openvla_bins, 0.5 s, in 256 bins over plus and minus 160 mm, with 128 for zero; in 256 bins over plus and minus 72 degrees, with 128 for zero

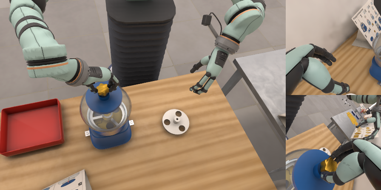R -117 -18 578, -8 50 86, 93 -28 24, 28, tips 14 20 104, 18 61 105, 3 60 105. L 153 -47 600, -49 40 77, 9 -86 50, 55, tips 13 -6 105, 18 -73 105, 3 -73 105. Camera 825, 8 -50 -86

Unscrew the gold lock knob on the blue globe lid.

128 128 129 126 142 154 107 128 109 133 129 140 130 128 137 130 128 128 128 128 128 128 173 128 128 128 128 128 128 128 128 128
